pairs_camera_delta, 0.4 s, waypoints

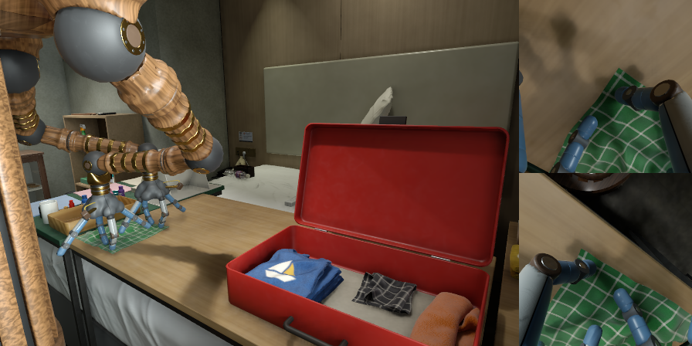R -526 242 1154, 4 97 23, -69 -14 71, 40, tips 0 -30 179, 146 0 157, 0 30 179, -146 0 158. L -418 199 1337, 4 97 23, 79 11 -61, 40, tips 0 30 179, 140 0 163, 0 -30 178, -146 0 157. Base. Camera 502, -4 -97 -23

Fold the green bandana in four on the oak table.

R: position x=+0 y=+2 z=+1 rotation rx=-0.1 ry=+0.0 rz=+0.1 grip=-1 thumb thumb_x=+0 thumb_y=+1 thumb_z=+0 index index_x=+0 index_y=+0 index_z=+0 middle middle_x=+0 middle_y=+0 middle_z=+0 ring ring_x=+0 ring_y=+0 ring_z=+0 | L: position x=-1 y=+4 z=+0 rotation rx=+0.3 ry=-0.1 rz=+0.5 grip=+4 thumb thumb_x=+0 thumb_y=+4 thumb_z=+2 index index_x=+6 index_y=+0 index_z=-6 middle middle_x=+0 middle_y=+0 middle_z=+0 ring ring_x=+0 ring_y=+0 ring_z=+1 | base forward=+0 left=+0 turn_left=+0.0
